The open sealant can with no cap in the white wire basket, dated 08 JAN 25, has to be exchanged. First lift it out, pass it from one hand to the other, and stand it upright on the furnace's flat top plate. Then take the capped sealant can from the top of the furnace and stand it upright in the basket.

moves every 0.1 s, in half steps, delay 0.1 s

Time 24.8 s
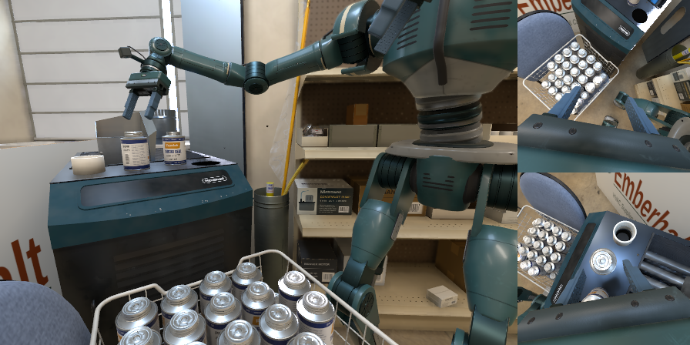C510 R418490416483587453406500534067e498457465 L546465349455586525548500588080e622423281

R493538480
R495526486
R496516492
hold
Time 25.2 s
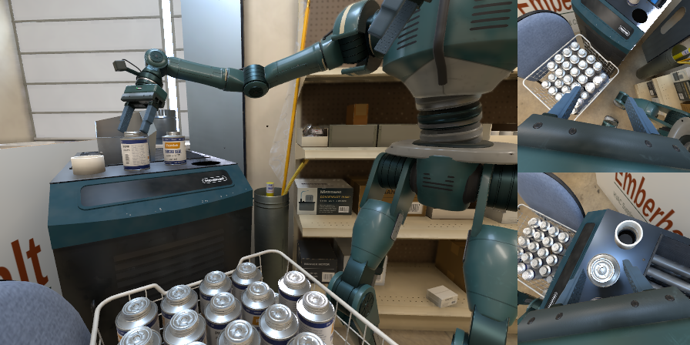C510 R417498411483587453406500534067e497460460 L546465349455586525548500588080e622423281

R500502498
R500500500500500500460
R500500500500500500460
R500500500500500500460
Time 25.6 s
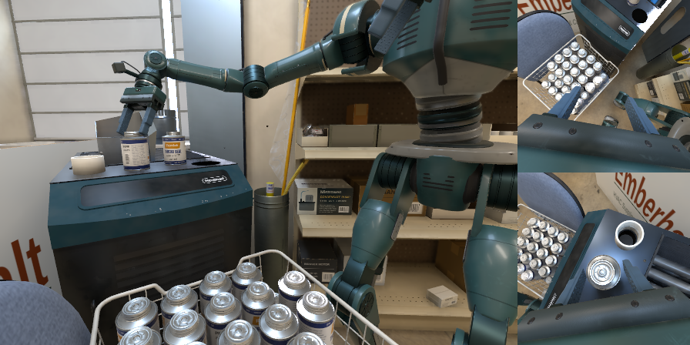C510 R417499411483587453406500534067e497461460 L546465349455586525548500588080e622423281

R500500500500500500460
R500500500500500500460
R500500502500500500490
R500500502500500500490
